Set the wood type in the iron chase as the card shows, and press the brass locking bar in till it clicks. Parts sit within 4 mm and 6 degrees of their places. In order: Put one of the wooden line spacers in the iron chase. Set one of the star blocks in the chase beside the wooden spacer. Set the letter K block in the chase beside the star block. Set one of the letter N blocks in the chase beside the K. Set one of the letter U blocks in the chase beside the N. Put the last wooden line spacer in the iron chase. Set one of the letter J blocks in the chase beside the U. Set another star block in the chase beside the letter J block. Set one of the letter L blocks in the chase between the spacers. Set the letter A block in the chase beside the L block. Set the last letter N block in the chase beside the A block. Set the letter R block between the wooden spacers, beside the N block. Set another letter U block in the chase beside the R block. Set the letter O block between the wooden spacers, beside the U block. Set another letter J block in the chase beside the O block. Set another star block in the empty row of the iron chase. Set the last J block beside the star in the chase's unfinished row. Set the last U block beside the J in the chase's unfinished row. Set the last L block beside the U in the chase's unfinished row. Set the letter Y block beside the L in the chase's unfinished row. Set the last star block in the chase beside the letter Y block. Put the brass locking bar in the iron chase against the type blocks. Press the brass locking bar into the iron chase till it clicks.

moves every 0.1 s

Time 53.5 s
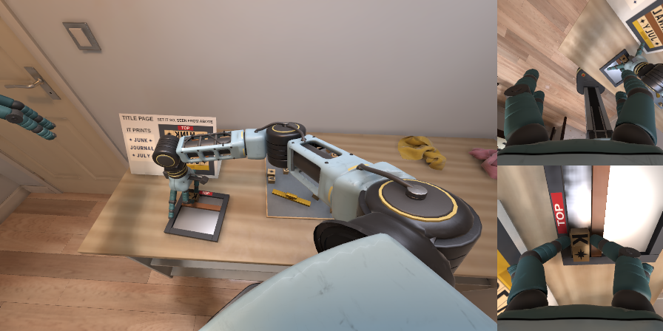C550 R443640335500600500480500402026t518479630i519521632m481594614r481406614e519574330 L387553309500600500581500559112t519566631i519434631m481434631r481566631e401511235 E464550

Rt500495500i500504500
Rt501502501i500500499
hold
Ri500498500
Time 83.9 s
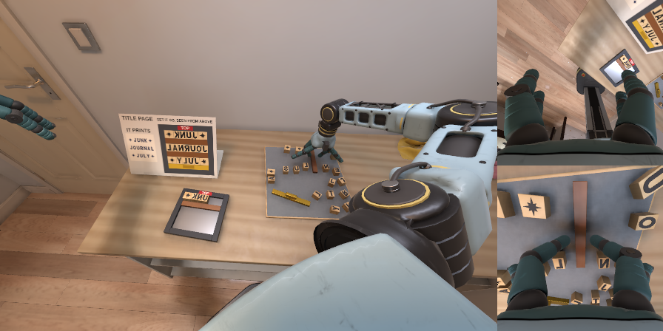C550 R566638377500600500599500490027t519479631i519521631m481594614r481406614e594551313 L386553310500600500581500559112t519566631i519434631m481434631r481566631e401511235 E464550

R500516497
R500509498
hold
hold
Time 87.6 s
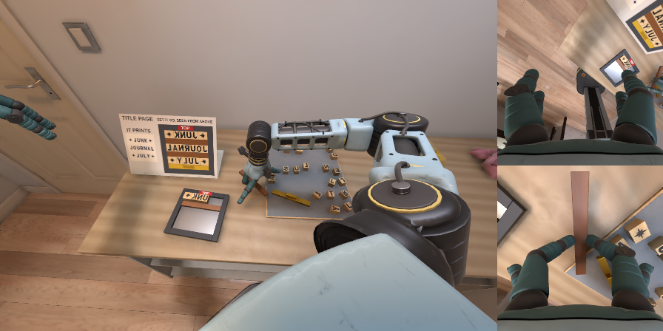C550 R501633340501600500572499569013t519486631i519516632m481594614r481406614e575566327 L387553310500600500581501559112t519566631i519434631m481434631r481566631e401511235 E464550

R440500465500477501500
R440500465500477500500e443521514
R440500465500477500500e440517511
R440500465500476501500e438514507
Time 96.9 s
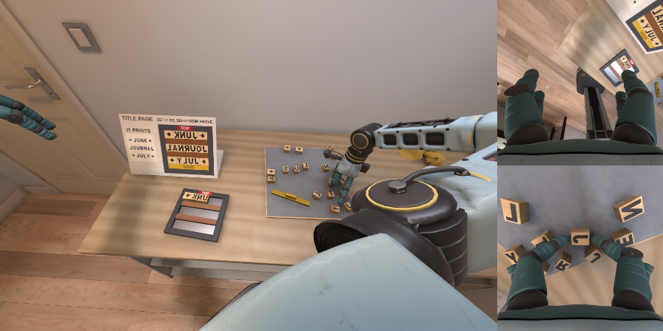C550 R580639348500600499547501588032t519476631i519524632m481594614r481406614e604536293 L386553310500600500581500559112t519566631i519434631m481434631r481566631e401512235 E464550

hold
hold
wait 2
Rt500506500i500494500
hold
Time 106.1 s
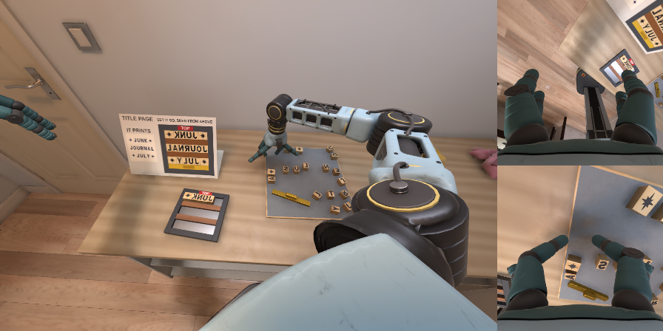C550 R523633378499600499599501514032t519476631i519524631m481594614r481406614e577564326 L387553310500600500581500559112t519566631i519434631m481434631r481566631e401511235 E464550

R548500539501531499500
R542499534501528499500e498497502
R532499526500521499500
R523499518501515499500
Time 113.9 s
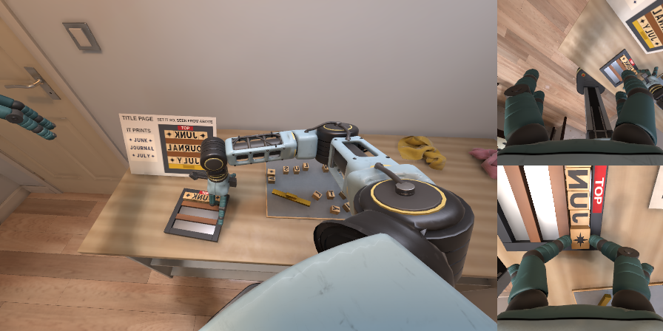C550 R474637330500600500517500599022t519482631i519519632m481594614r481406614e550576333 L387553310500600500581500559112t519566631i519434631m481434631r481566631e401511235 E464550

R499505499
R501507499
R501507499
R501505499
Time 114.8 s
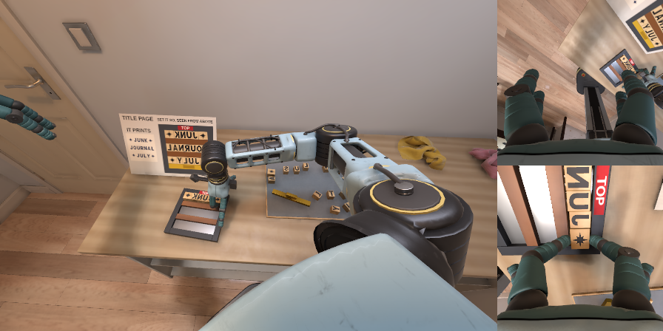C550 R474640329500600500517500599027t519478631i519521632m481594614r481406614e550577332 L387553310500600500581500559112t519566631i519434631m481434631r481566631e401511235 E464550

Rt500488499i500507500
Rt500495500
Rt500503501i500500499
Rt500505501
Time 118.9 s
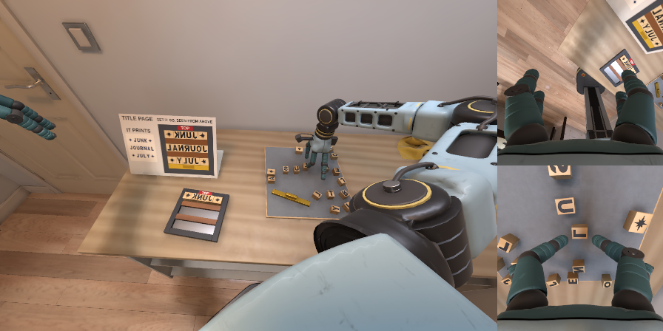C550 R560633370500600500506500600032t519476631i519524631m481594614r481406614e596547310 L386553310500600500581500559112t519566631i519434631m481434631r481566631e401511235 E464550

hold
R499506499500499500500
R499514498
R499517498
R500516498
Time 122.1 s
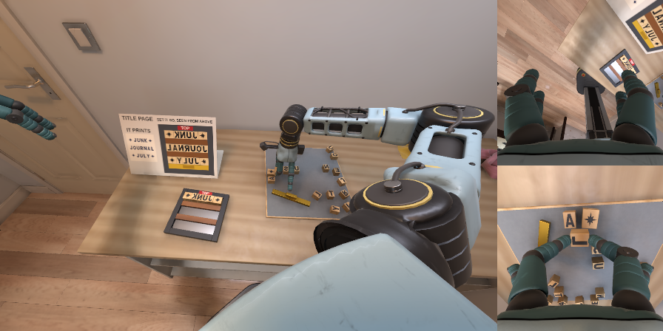C550 R525630356500600500508500600022t519481631i519519632m481594614r481406614e589555318 L387553310500600500581501559112t519566631i519434631m481434631r481566631e401511235 E464550

R437500473500502500500
R438500472
R438500472500502501500
R438500473
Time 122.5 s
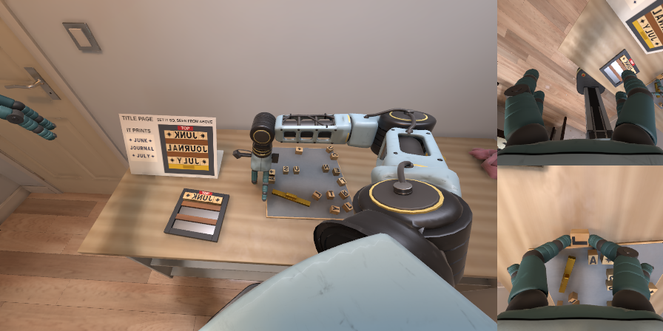C550 R504631347501600500511500599022t519481631i519519632m481594614r481406614e577564327 L387553310500600500581501559112t519566631i519434631m481434631r481566631e401511235 E464550

R437500473500502501500
R437500472
R438500472500502500500e442518513
R438500472e440515509
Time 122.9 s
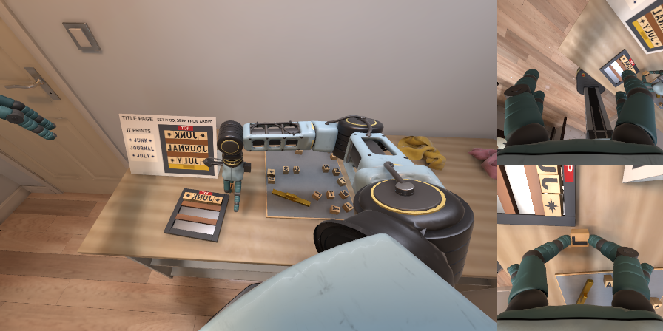C550 R482631338501600499513501599022t519481631i519519632m481594614r481406614e558572332 L387553310500600500581501559112t519566631i519434631m481434631r481566631e401511235 E464550

R438500473501502501500e439511505
R438500473e438511499
R439500473501502501500e439509495
R444500475
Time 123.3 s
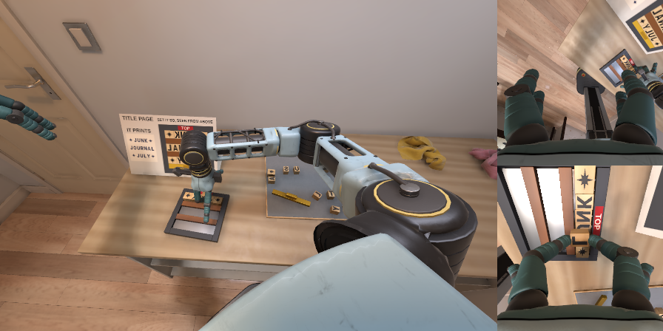C550 R461632329501600500515500599022t519481631i519519632m481594614r481406614e537576333 L387553309500600500581500559112t519566631i519434631m481434631r481566631e401511235 E464550

R450500477500501501500
R461500483500501501500
R473500488
R485500493
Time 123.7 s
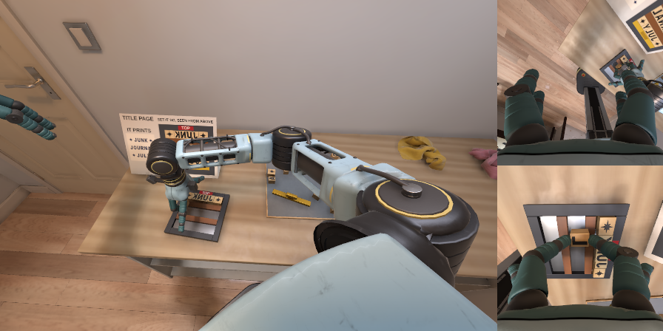C550 R446632322501600500516500599022t519481631i519519632m481594614r481406614e522577330 L387553309500600500581500559112t519566631i519434631m481434631r481566631e402511235 E464550

hold
hold
hold
hold
hold
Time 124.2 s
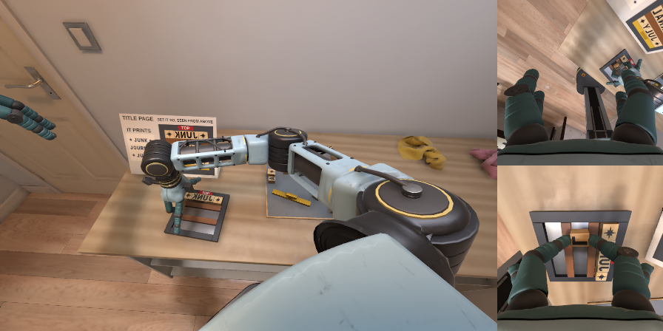C550 R444632321500600500516500599022t519481631i519519632m481594614r481406614e520577329 L387553309500600500581500559112t519566631i519434631m481434631r481566631e401511235 E464550

hold
hold
hold
R502500500
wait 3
R500504499500501500500
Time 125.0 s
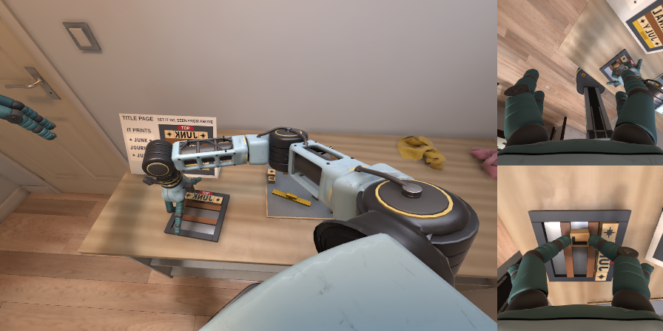C550 R444632322500600500516500599022t519481631i519519632m481594614r481406614e521577329 L387553309500600500581500559112t519566631i519434631m481434631r481566631e401511235 E464550

R500509499500502500500
R500514499
R500515499
R501514499500501501500
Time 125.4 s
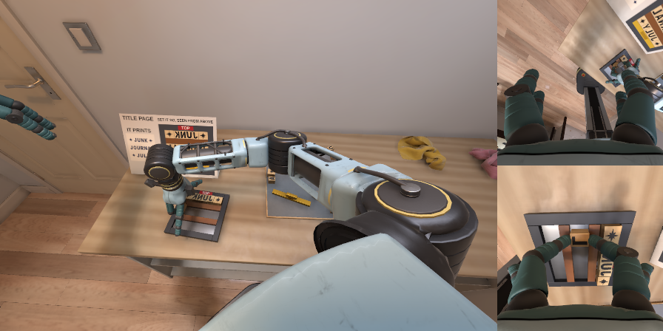C550 R444636322500600500518500598022t519481631i519519632m481594614r481406614e520579328 L387553309500600500581500559112t519566631i519434631m481434631r481566631e401511235 E464550

R501511499
R499507499
R498504500
hold
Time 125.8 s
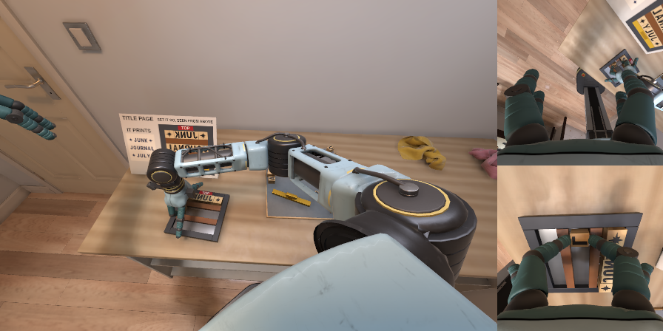C550 R444639322500600500519501598022t519481631i519519632m481594614r481406614e520580328 L387553309500600500581500559112t519566631i519434631m481434631r481566631e401511235 E464550

hold
R500499499
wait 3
Rt500491500i500508500
Rt500488499i500507500
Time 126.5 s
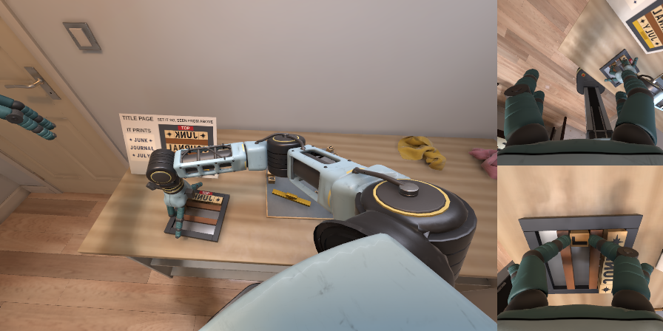C550 R443639322500600500519500598024t519479631i519519632m481594614r481406614e520580327 L387553309500600500581500559112t519566631i519434631m481434631r481566631e401511235 E464550

Rt500488499i500507500
Rt500497500
Rt500504501i500500499
Rt500506501
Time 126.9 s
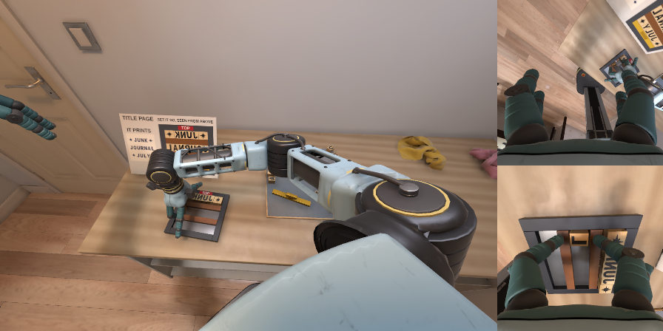C550 R443639322500600500519500598039t519471631i519525632m481594614r481406614e520580327 L387553309500600500581500559112t519566631i519434631m481434631r481566631e401511235 E464550

Rt500505500
Ri500499500
hold
hold
R501489500
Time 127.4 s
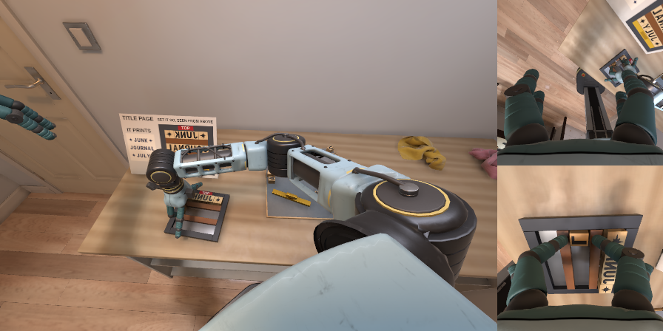C550 R443639322500600500519500598032t519476631i519524631m481594614r481406614e520580327 L387553309500600500581500559112t519566631i519434631m481434631r481566631e401511235 E464550

R505480501500498500500
R521478506500488500500
R540483511500477500500e536487516
R556491516500468499500
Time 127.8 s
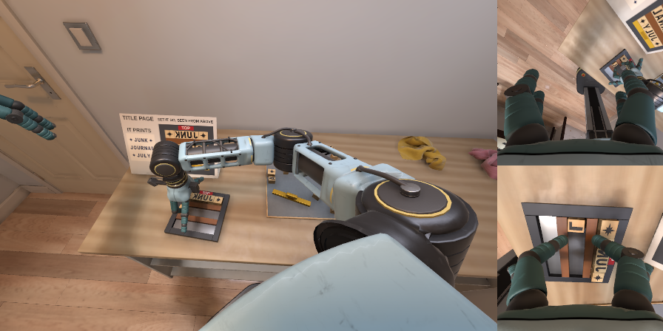C550 R449633323499600500507500600032t519476631i519524631m481594614r481406614e526577331 L387553309500600500581500559112t519566631i519434631m481434631r481566631e402511235 E464550

R565496519500463499500
R568499522500460499500
R568500524500459499500
R566501526500459499500
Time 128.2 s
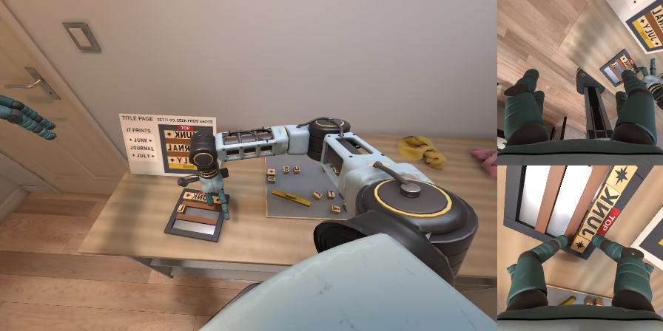C550 R468632330499600500468499595032t519476631i519524631m481594614r481406614e548573334 L387553309500600500581500559112t519566631i519434631m481434631r481566631e401511235 E464550

R565501528500459499500
R564501530500459499500
R564500533500459499500
R562500535500459499500
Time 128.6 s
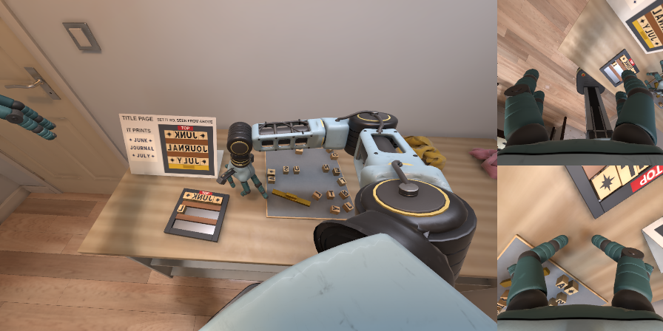C550 R490633340499600501427499568032t519476631i519524631m481594614r481406614e568566331 L387553310500600500581500559112t519566631i519434631m481434631r481566631e401511235 E464550

R560500536500460499500
R555501534500463499500
R549500531500467499500
R538500524500474499500
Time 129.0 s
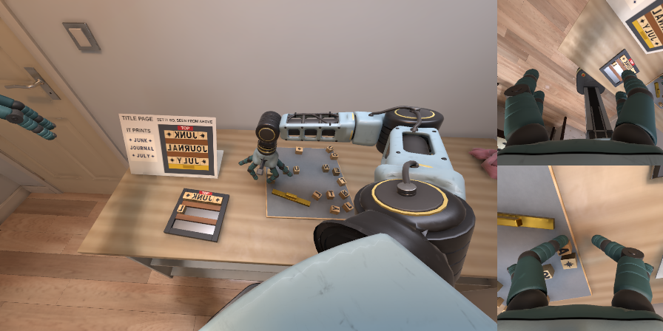C550 R512633354499600500403499523032t519476631i519524631m481594614r481406614e581560324 L387553310500600500581500559112t519566631i519434631m481434631r481566631e401511235 E464550

R527499517500481499500
R515499509
hold
R502499500501499500500
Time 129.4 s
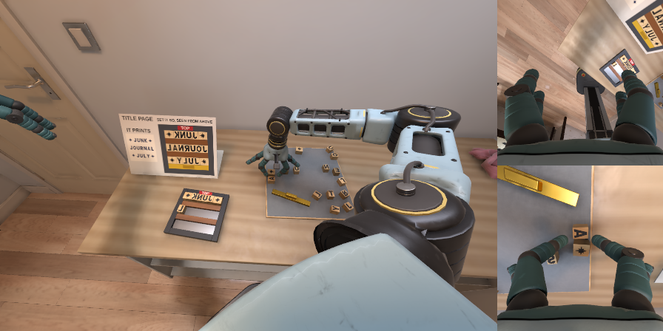C550 R519633358500600499400500507032t519476631i519524631m481594614r481406614e584558322 L387553310500600500581500559112t519566631i519434631m481434631r481566631e401511235 E464550

hold
hold
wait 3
R499500498
R498499498
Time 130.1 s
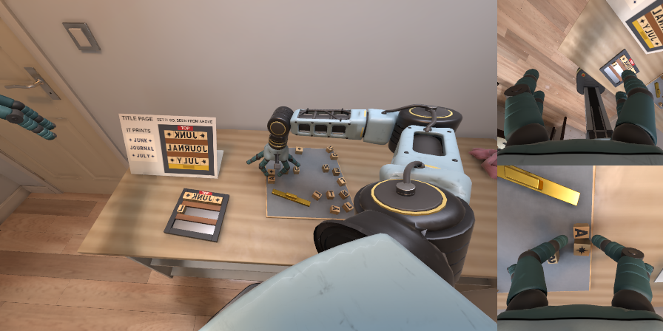C550 R519633358500600500400500507032t519476631i519524631m481594614r481406614e584558322 L387553310500600500581500559112t519566631i519434631m481434631r481566631e401511235 E464550

hold
R499499498
hold
hold
R499507499500499500500
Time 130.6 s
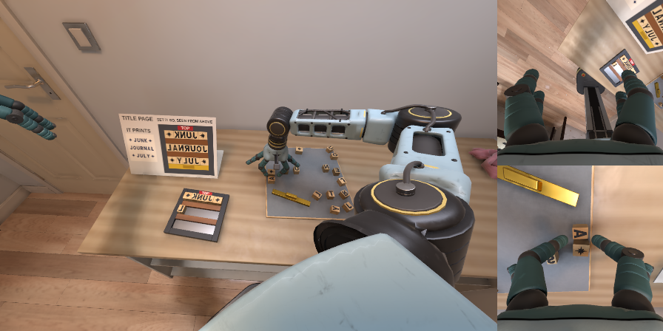C550 R519633358500600500400500506032t519476631i519524631m481594614r481406614e584558322 L387553310500600500581500559112t519566631i519434631m481434631r481566631e401511235 E464550

R498514499
R498518499
R499516499
R500510498
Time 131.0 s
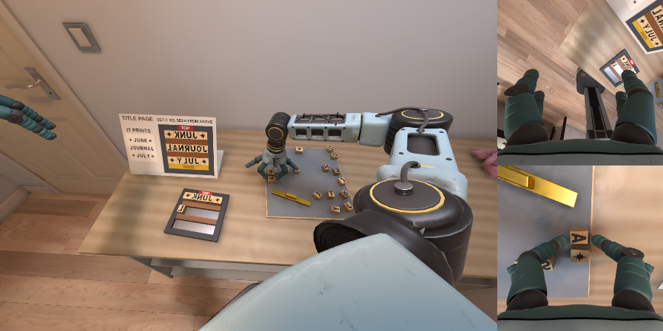C550 R518638358500600500400500506032t519476631i519524631m481594614r481406614e583560323 L387553310500600500581500559112t519566631i519434631m481434631r481566631e401511235 E464550

hold
hold
hold
Rt500506500i500494500
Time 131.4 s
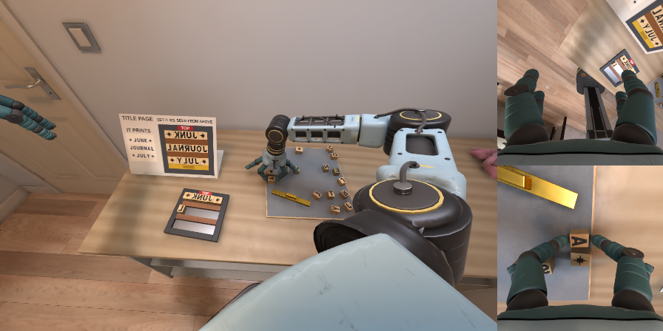C550 R518640358500600500400500506032t519476631i519524631m481594614r481406614e583560323 L387553310500600500581500559112t519566631i519434631m481434631r481566631e401511235 E464550

hold
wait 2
Rt500504500i500496500
Rt500505499i500494499
Rt500506498i500493498
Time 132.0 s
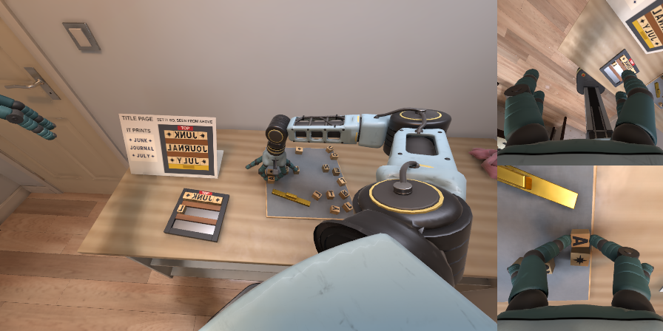C550 R518640358500600500400500506022t519481632i519520632m481594614r481406614e583560323 L387553310500600500581500559112t519566631i519434631m481434631r481566631e401511235 E464550

Ri500491497
Rt500506497
Ri500490497
hold
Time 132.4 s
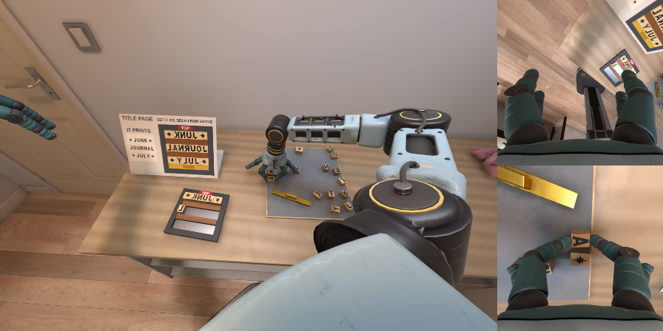C550 R518640358500600500400500506022t519482630i519520632m481594614r481406614e583560323 L387553310500600500581500559112t519566631i519434631m481434631r481566631e401511235 E464550

hold
R500490499
R498480498500501500500
R487473492500509500500e496494504
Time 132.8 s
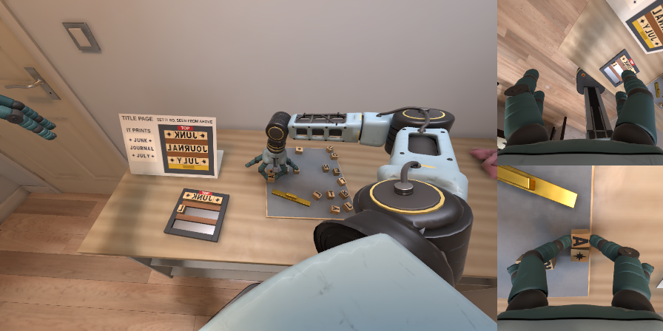C550 R518636358499600500400499507022t519482630i519520632m481594614r481406614e583560323 L387553310500600500581500559112t519566631i519434631m481434631r481566631e401511235 E464550

R473474485500518500500
R458482477500529499500
R448492471500536499500
R442498468500540500500
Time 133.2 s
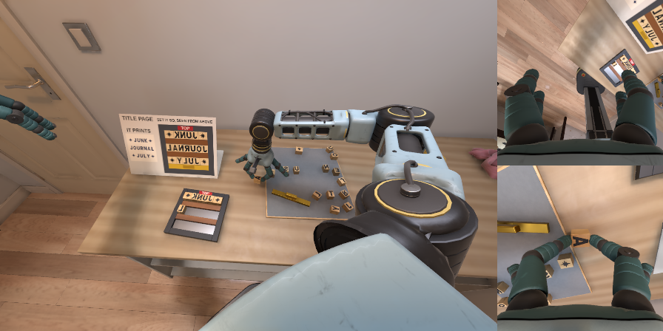C550 R504631350501600500408500540022t519482630i519520632m481594614r481406614e577561327 L387553310500600500581500559112t519566631i519434631m481434631r481566631e401511235 E464550

R440500467500541500500
R440501466500542501500e451517517
R441501466500542501500
R441501466500542501500
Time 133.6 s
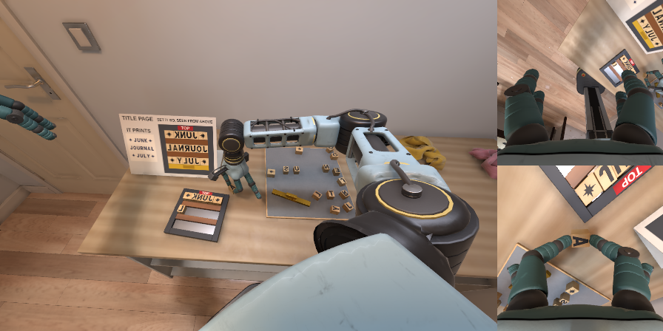C550 R483631339500600500439500579022t519482630i519520632m481594614r481406614e561567333 L387553310500600500581500559112t519566631i519434631m481434631r481566631e401511235 E464550

R440501466500541501500
R440501466500541501500
R441501467500541501500
R446501469500538501500
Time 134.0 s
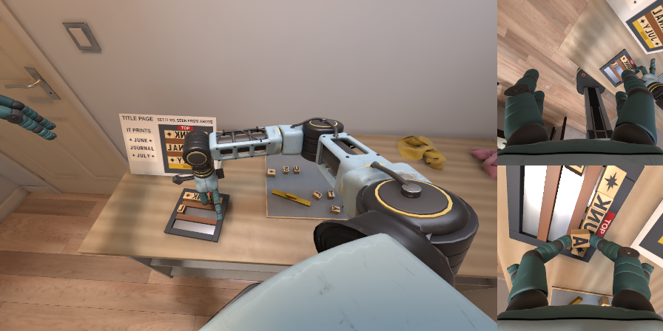C550 R463632328500600499484501599022t519482630i519520632m481594614r481406614e541574334 L387553310500600500581500559112t519566631i519434631m481434631r481566631e401511235 E464550

R453501473500534501500
R464500479501526501500
R474500485501519501500e472502493
R486500491
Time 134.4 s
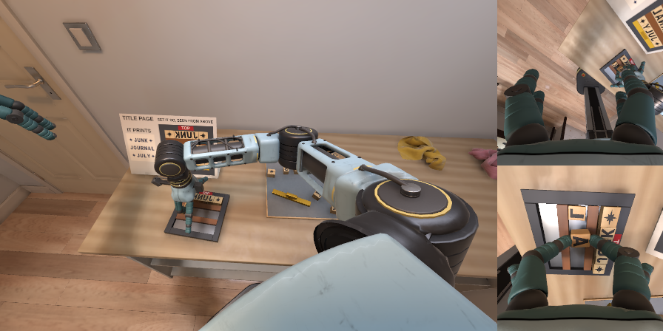C550 R450632321500600500514500599022t519482630i519520632m481594614r481406614e527577331 L387553309500600500581500559112t519566631i519434631m481434631r481566631e402511235 E464550

R494500496500505501500
hold
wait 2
R501499499
hold
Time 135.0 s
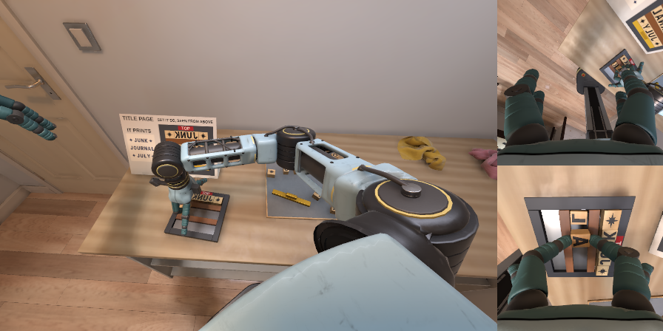C550 R449632321500600500516500599022t519482630i519520632m481594614r481406614e525577331 L387553309500600500581500559112t519566631i519434631m481434631r481566631e401511235 E464550

hold
hold
hold
R502500500
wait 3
R500504499
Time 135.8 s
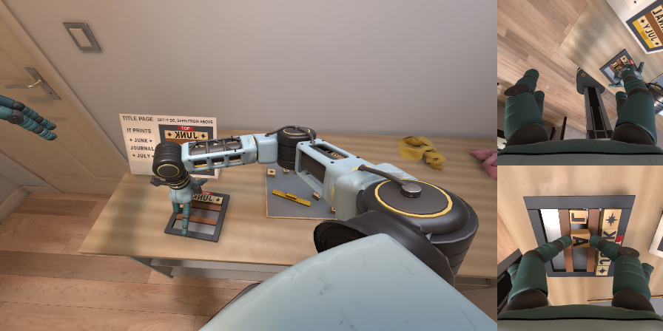C550 R449632321500600500516500599022t519482630i519520632m481594614r481406614e526577331 L387553309500600500581500559112t519566631i519434631m481434631r481566631e401511235 E464550

R499510499500499500500
R499514499
R500515499
R500513499
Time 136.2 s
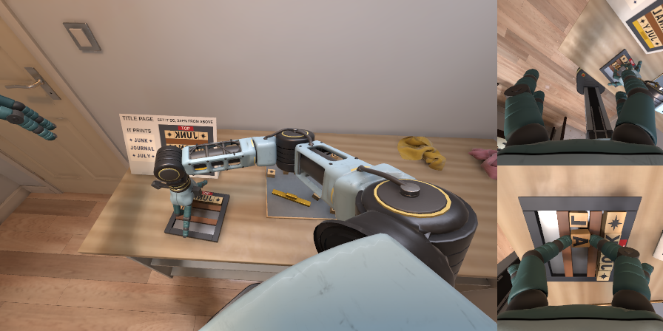C550 R449637321500600500515500599022t519482630i519520632m481594614r481406614e525579330 L387553309500600500581500559112t519566631i519434631m481434631r481566631e401511235 E464550

R500511500
R499507500
R497504500
hold
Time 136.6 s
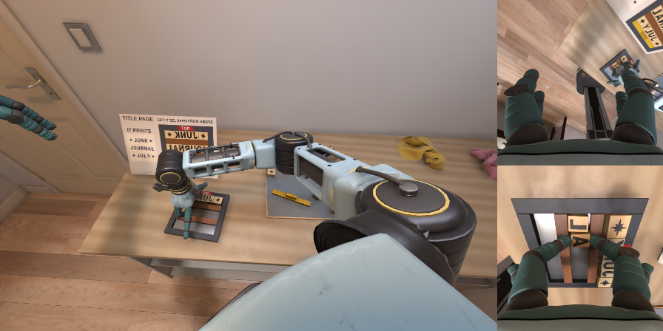C550 R448640321500600500516500599022t519482630i519520632m481594614r481406614e525580329 L387553309500600500581500559112t519566631i519434631m481434631r481566631e401511235 E464550

hold
hold
hold
Rt500495500i500504500
